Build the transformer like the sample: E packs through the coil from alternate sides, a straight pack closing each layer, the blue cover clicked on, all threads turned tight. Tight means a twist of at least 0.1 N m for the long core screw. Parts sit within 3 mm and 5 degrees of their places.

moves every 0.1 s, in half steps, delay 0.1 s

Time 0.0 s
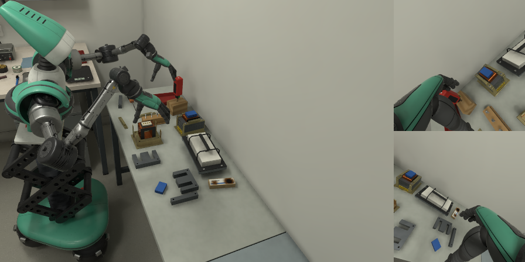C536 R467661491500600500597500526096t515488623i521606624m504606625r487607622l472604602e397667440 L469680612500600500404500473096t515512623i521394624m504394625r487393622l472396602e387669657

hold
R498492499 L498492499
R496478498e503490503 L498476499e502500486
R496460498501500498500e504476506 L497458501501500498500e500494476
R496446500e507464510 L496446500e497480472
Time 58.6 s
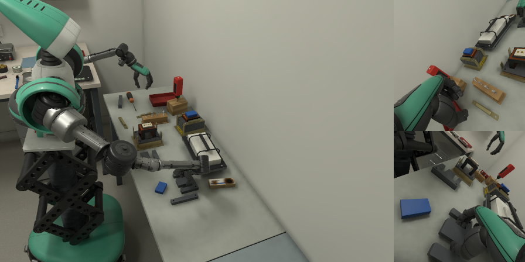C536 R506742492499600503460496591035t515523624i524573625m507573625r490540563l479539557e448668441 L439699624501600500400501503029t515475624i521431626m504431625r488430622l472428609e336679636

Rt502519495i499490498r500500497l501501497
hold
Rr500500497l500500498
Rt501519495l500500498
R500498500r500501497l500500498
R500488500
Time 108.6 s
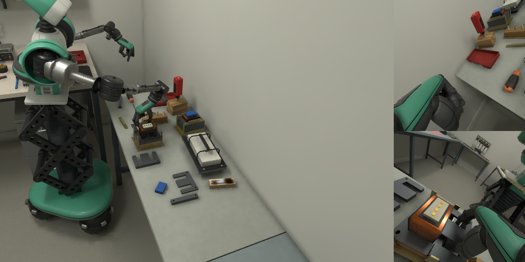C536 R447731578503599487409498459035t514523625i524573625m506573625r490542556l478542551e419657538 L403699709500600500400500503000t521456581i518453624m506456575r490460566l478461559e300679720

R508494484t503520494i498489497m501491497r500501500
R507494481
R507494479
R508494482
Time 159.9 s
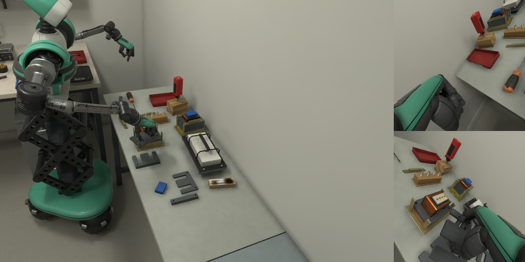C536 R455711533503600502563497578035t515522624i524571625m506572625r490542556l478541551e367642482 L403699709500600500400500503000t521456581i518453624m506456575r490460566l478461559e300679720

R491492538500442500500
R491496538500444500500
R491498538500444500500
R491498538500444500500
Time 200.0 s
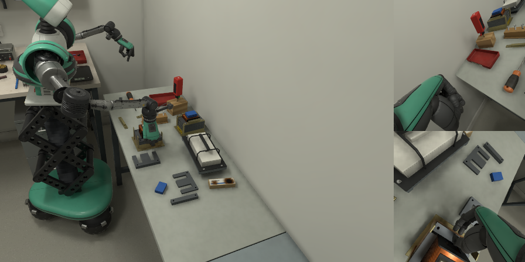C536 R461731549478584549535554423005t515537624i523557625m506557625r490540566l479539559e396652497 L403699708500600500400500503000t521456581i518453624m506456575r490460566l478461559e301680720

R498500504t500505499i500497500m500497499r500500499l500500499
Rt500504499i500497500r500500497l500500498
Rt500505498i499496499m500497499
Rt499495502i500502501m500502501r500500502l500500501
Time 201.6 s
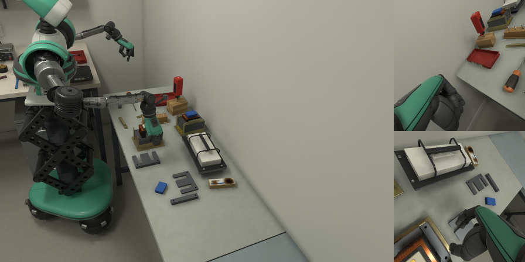C536 R462721537471593522576536446041t515519625i523575625m506575625r490540566l478539559e389649491 L403699709500600500400500503000t521456581i518453624m506456575r490460566l478461559e301680720

R496506474489442480500
R496506474492442479500
R495506472495442478500
R495506472497440477500
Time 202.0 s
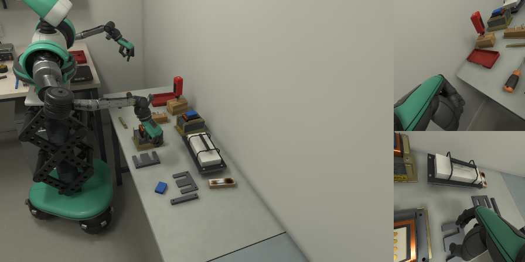C536 R462723532479598506595522477041t515519625i523575625m506575625r490540566l478539559e380647486 L403699709500600500400500503000t521456581i518453624m506456575r490460566l478461559e301680720

R495506472500440476500
R494506469503442475500
R494506469504444478500
R496504474504454482500
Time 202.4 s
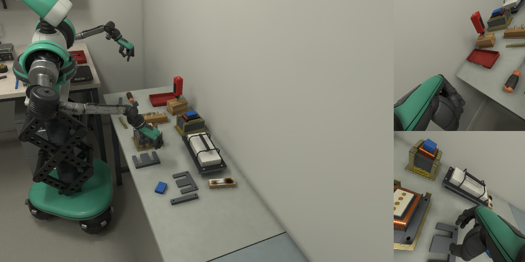C536 R462724525495600500598505520041t515519625i523575625m506575625r490540566l478539559e370645482 L403699709500600500400500503000t521456581i518453624m506456575r490460566l478461559e301680720

R499504482504466486500e481500493
R500502491503482493500e488506497 Le503504499
hold
hold
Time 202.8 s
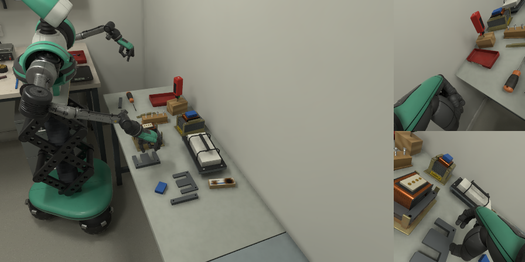C536 R462725522503600502592497540041t515519625i523575625m506575625r490540566l478539559e367645481 L403699709500600500400500503000t521456581i518453624m506456575r490460566l478461559e301680720

hold
hold
hold
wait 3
R494514504
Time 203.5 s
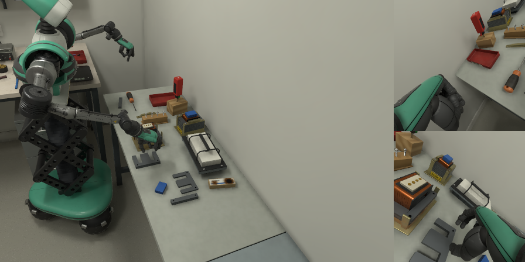C536 R462725522503600502592497540041t515519625i523575625m506575625r490540566l478539559e367645482 L403699709500600500400500503000t521456581i518453624m506456575r490460566l478461559e301680720

R489530506
R481548509
R476558509
R481552507
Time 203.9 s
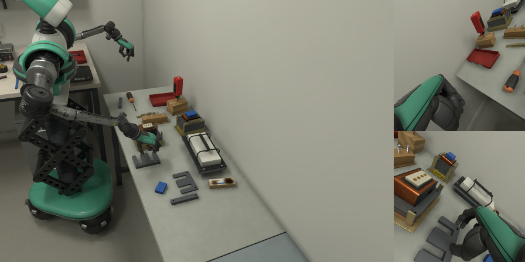C536 R459733524503600502592497540041t515519625i523575625m506575625r490540566l478539559e368646482 L403699709500600500400500503000t521456581i518453624m506456575r490460566l478461559e301680720

R492540503
R497530501
R498526499
hold
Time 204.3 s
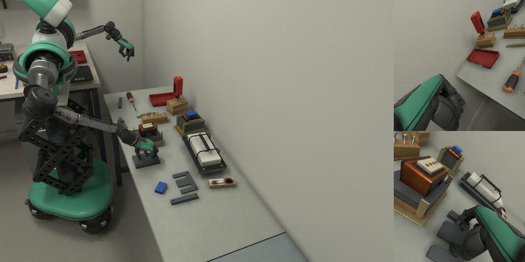C536 R457742524503600502592497540041t515519625i523575625m506575625r490540566l478539559e371647483 L403699709500600500400500503000t521456581i518453624m506456575r490460566l478461559e301680720

hold
hold
hold
R500502500t500506500i500495500m500495500
hold
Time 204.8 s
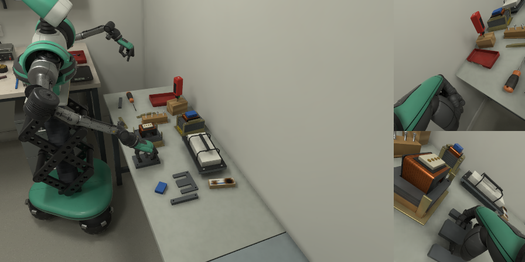C536 R457742524503600502592497540039t515520625i523574625m506574625r490540566l478539559e371647483 L403699709500600500400500503000t521456581i518453624m506456575r490460566l478461559e301680720

Rt500506500i500495500m500501500
Rt500508499i500498500m500497499r500500499
Rt501515497i500495499m500493498r500500497l501500498
Rt502521494i499491498m499489497
R500500500r500500497l501501497
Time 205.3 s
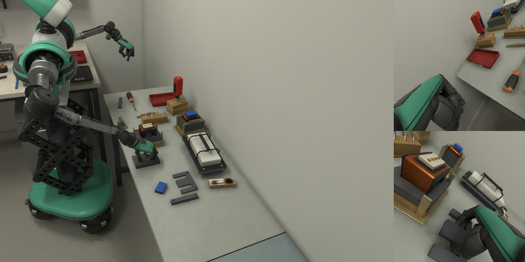C536 R457742524503600502592497540035t515523625i523572626m506573625r490540563l479539557e371647483 L403699709500600500400500503000t521456581i518453624m506456575r490460566l478461559e301680720

Rt502521494i499489497m499488496r500500497
Rm500488497r500500497l500500498
Ri499489498r500500497l500500498
hold
Rr500501497l500501498
R500494500
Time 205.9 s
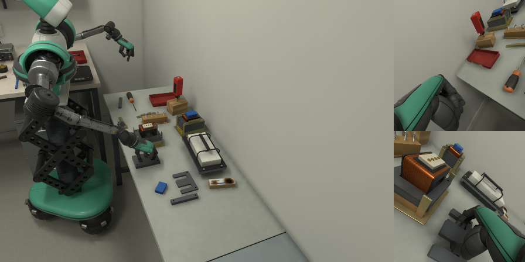C536 R457742524503600502592497540035t515522624i523572625m506572625r490540559l479540554e371647483 L403699709500600500400500503000t521456581i518453624m506456575r490460566l478461559e301680720

R500484500
R506462507r500501499l500501498
R512438517
R523426537500498500500
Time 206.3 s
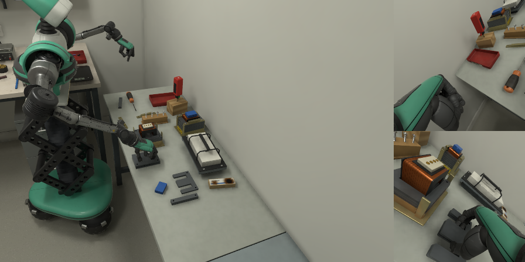C536 R458737525503600502592497540035t515522624i523572626m506572626r490541557l478542552e369646482 L403699708500600500400500503000t521456581i518453624m506456575r490460566l478461559e301680720

R537424563r499501499
R542448568500498500500
R529488546
R514510522
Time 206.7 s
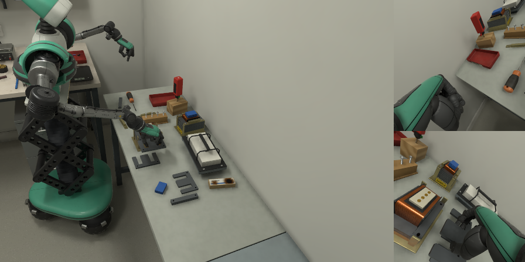C536 R465725537503600501591497541035t515522624i523572626m506572626r490542556l478542551e376647484 L403699709500600500400500503000t521456581i518453624m506456575r490460566l478461559e301680720

R503508508501498498500
hold
hold
hold
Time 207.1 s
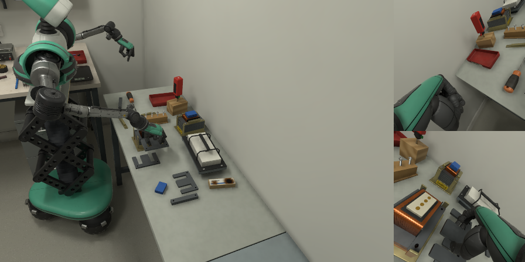C536 R466727538503600502591496542035t515522624i523572626m506572626r490542556l478542551e377647485 L403699708500600500400500503000t521456581i518453624m506456575r490460566l478461559e301680720

R495504506508510502500
R489510510514518502500
R485508513511512501500
R485500513504504500500
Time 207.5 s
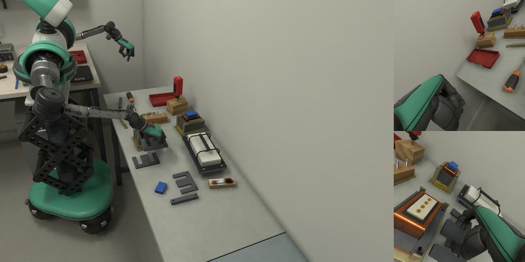C536 R464729540502600508594495534035t515522624i523572626m506572626r490542556l478542551e376648485 L403699709500600500400500503000t521456581i518453624m506456575r490460566l478461559e301680720

R489496510502496501500
R493496506500492500500
R496496509500490500500
R499496513500490500500
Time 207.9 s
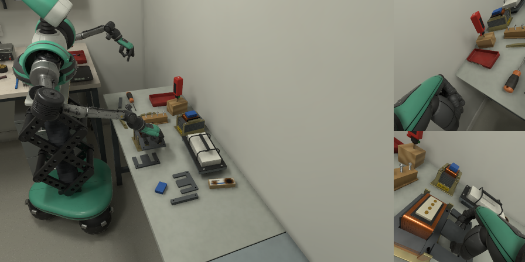C536 R463729542502600509593494537035t515522624i523572626m506572626r490542556l478542551e376648485 L403699709500600500400500503000t521456581i518453624m506456575r490460566l478461559e301680720

R498496514500492500500
R496496514
R494496513
R494494513
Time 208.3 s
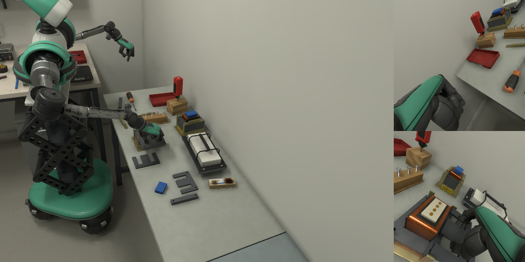C536 R462729545502600509591495541035t515522624i523572626m506572626r490542556l478542551e377648485 L403699709500600500400500503000t521456581i518453624m506456575r490460566l478461559e301680720

R493494515
R492494516
R490494517
R489494519
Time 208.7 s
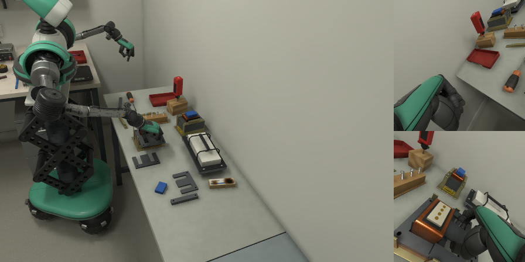C536 R461729548502600509591495541035t515522624i523572626m506572626r490542556l478542551e377648485 L403699708500600500400500503000t521456581i518453624m506456575r490460566l478461559e301680720

R491494520
R492494518
R492496512
hold
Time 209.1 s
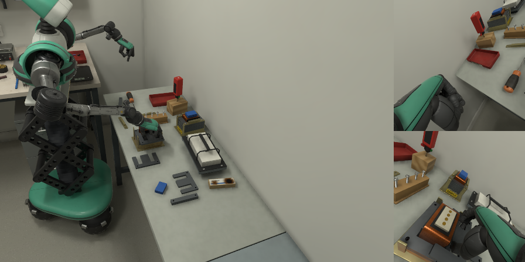C536 R459728552502600509591495541035t515522624i523572626m506572626r490542556l478542551e378648485 L403699709500600500400500503000t521456581i518453624m506456575r490460566l478461559e301680720

hold
hold
R499502502t500516496i500492498m500491497
R499504502t500505499i500497499m500497499
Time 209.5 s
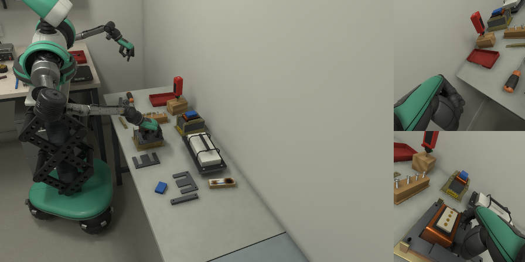C536 R459729552502600509591495541035t515522624i523572626m506572626r490542556l478542551e378648485 L403699708500600500400500503000t521456581i518453624m506456575r490460566l478461559e301680720

Rt500499500i500501500m500501500
Ri500502500
Rt500499500i500502500m500502500
R498498499t500498500i500503500m500503500
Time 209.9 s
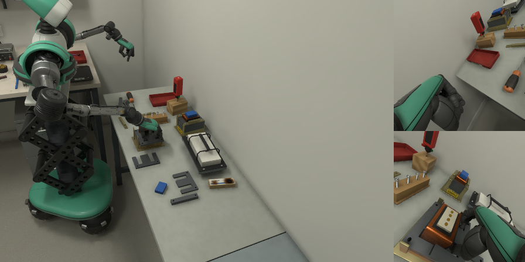C536 R459729552502600509591494541039t515520625i522573625m507574626r490542556l478542551e378648485 L403699708500600500400500503000t521456581i518453624m506456575r490460566l478461559e301680720

R504486491t500498500
R509476480497504501500i501503500
R518484460493512501500i501501500r500499502l500499501
R524498447488518501500i501499500m500499500r500500504l501498503
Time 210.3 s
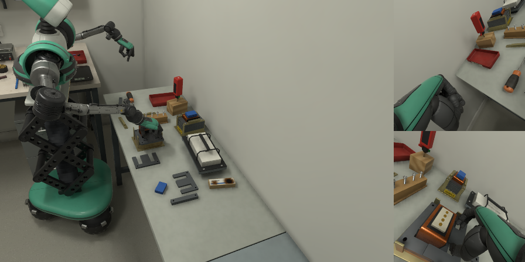C536 R461726547502600507593496537043t515518625i523576625m507576626r490542557l478542551e376647485 L403699709500600500400500503000t521456581i518453624m506456575r490460566l478461559e301680720

R527512446488520501500m500499499r500499503l501497504
R522520457491518500500r500499506l501499505
R508522484
R495520511497502501500t500501500r500500504l500499503
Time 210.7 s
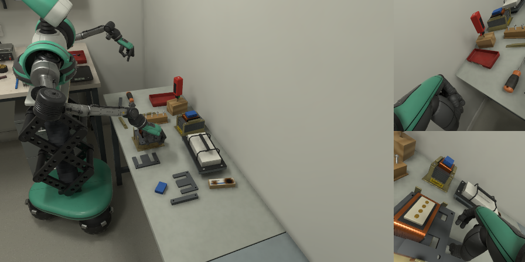C536 R465729539501600501596498526042t515518625i524575625m507575625r490540563l479539557e378648485 L403699709500600500400500503000t521456581i518453624m506456575r490460566l478461559e301680720

R487512529l500500502
R484504535r500500502l500500502
R481500537t501500500
R482500536
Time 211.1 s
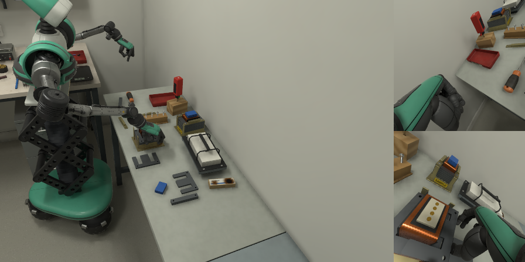C536 R461731546501600500596499527041t514519624i524575625m507575625r490541566l478539559e380649486 L403699708500600500400500503000t521456581i518453624m506456575r490460566l478461559e301680720

R490500522
hold
Rt502500500
hold
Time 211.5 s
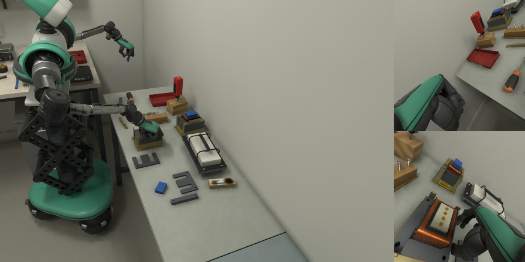C536 R461731548501600500596499527041t514519624i524575625m507575625r490541566l478539559e380649487 L403699709500600500400500503000t521456581i518453624m506456575r490460566l478461559e301680720

L502500496
L506502483498502499500
L513506462496504498500
Rt502499500 L521510439494504495500
L528514420492506494500
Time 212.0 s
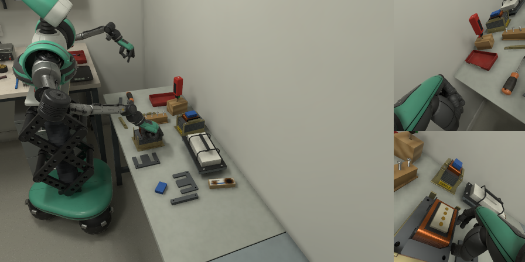C536 R461731548501600500596499527041t515519624i524575625m507575625r490541566l478539559e380649487 L406700701502600498400502505000t521456581i518453624m506456575r490460566l478461559e303680721

L529514412492506494500
L532514411492506494500
L530514410490508493500e545538483
L529514412490508493500e546546473
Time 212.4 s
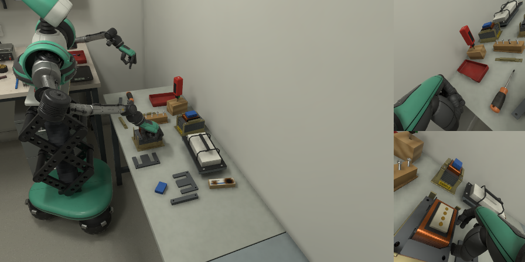C536 R461731548501600500596499527042t515518624i524575625m507575625r490541566l478539559e380649487 L412703684505600492401505509000t521456581i518453624m506456575r490460566l478461559e312684720

L529516412490506493500e547548469
L532516411492506494500e551544466
Rt502500500 L532516411492506494500e549544461
L531512413491508491500e544540456
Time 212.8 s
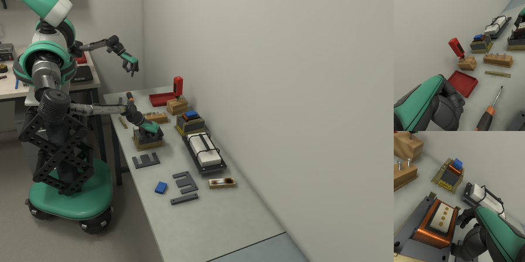C536 R461731548501600500596499527041t515519624i524575625m507575625r490541566l478539559e380649487 L418707664508599486402510514000t521456581i518453624m506456575r490460566l478461559e323694713

L529516412490508493500
L529516412490506493500
L531514413492506494500
L531514413492506494500
